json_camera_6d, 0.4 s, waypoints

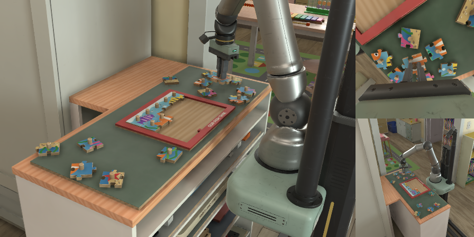R 159 -159 1549, -3 88 47, -57 -40 72, 11. Base. Camera 643, 3 -89 -46
{"arm": {"position": [0.159, -0.159, 1.549], "rotation": [-0.822, 0.245, -0.513, -0.568, -0.399, 0.720], "gripper": 0.011}, "base": [0.000, 0.000, 0.000]}

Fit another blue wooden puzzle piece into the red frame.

{"arm": {"position": [0.122, -0.149, 1.504], "rotation": [-1.000, -0.020, -0.016, -0.004, -0.469, 0.883], "gripper": 0.000}, "base": [0.000, 0.000, 0.000]}
